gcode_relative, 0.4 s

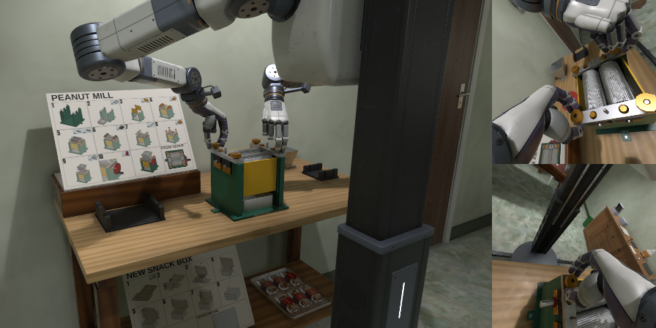R 353 -81 979, 1 1 -100, -86 50 0, 30, tips 15 24 124, 24 69 125, 6 70 125, -10 41 66, -21 40 59. L 484 70 978, 0 1 -100, -32 95 1, 32, tips 15 -24 124, 23 -71 126, 6 -70 126, -10 -40 66, -21 -39 59. Base. Camera -586 644 1261, 81 -52 -28, -54 -84 1

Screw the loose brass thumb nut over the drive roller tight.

T1 G91 G1 X0.9 Y0.1 Z-0.1 A-0.4 B0.0 C30.8 S20.7
T1 M100 (thumb) -0.2 4.9 0.0
T1 M100 (index) 0.0 -5.1 0.0
T1 M100 (middle) 0.0 -5.1 0.0
T1 M100 (little) 0.4 -1.1 1.5
T2 G91 G1 X0.9 Y0.0 Z0.8 A-0.5 B-0.3 C29.9 S20.1
T2 M100 (thumb) 0.1 -4.9 0.0
T2 M100 (index) 0.0 7.8 0.0
T2 M100 (middle) 1.0 6.7 -0.1
